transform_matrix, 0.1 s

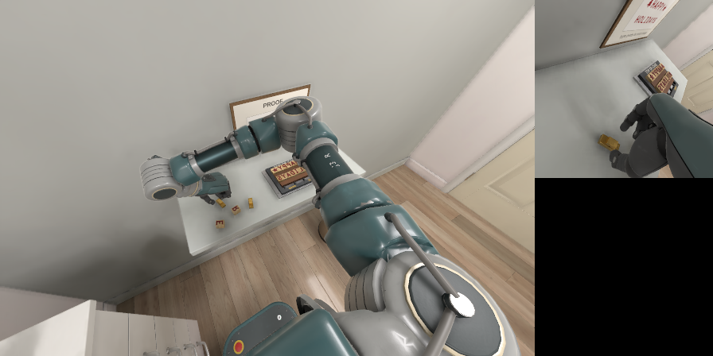R 486 -60 895, 0 -1 -100, 28 -96 1, 18, tips 15 24 124, 15 69 125, 6 44 74, -10 40 66, -21 39 60. Camera 121 -40 1383, 56 -31 -77, -49 -87 0
matrix: 0.961 0.276 -0.001 0.486 0.276 -0.961 -0.015 -0.060 -0.005 0.014 -1.000 0.895; gripper: 0.018; thumb: 0.015 0.024 0.124; index: 0.015 0.069 0.125; middle: 0.006 0.044 0.074; ring: -0.010 0.040 0.066; little: -0.021 0.039 0.060

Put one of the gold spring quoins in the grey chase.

matrix: 0.957 0.289 0.002 0.487 0.289 -0.957 -0.006 -0.061 0.000 0.007 -1.000 0.887; gripper: 0.014; thumb: 0.016 0.027 0.124; index: 0.015 0.067 0.125
